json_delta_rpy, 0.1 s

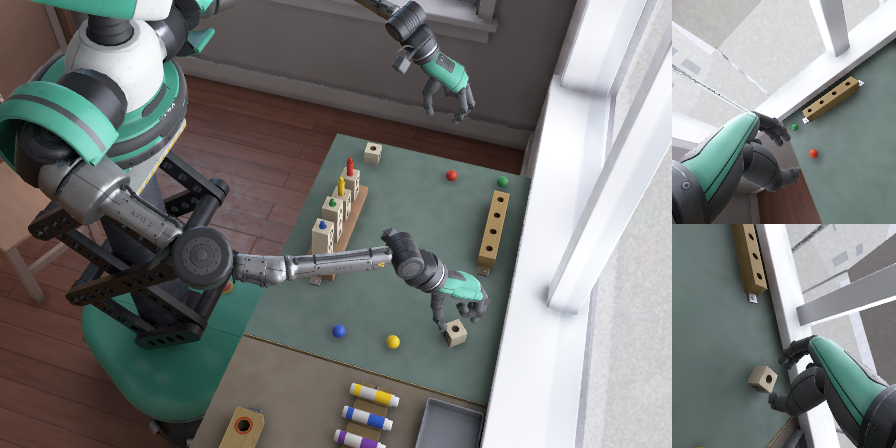R 731 -105 65, 22 -26 -94, 76 65 0, 46, tips 15 16 124, 24 77 125, 6 77 125, -10 40 66, -21 39 60. L 598 303 192, 0 0 -100, -100 0 0, 42, tips 15 -18 124, 24 -75 126, 7 -75 126, -9 -40 66, -21 -39 59. Base. Camera 708 -805 1157, -19 60 -78, 95 31 1

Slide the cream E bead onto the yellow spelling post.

{"right": {"position": {"x": -0.1, "y": -0.1, "z": -6.9}}, "left": {"grip": 0.44}}
